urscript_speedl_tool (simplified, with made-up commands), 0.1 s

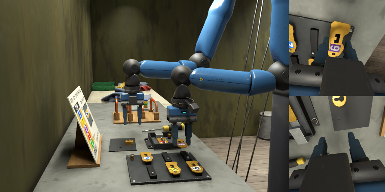R -53 278 1174, 0 100 0, -99 0 -12, 50. L 124 297 948, 0 100 0, 99 0 12, 35. Base. Camera 356, 0 14 99, 100 1 0

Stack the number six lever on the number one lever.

right: speedl(in_tool([0.000, 0.000, 0.000, 0.00, 0.00, 0.00]), a=5)
right: rq_move(120)
left: speedl(in_tool([0.259, -0.063, -0.002, 0.00, 0.00, 0.00]), a=5)
left: rq_move(187)
set_base([0.000, 0.000, 0.00])
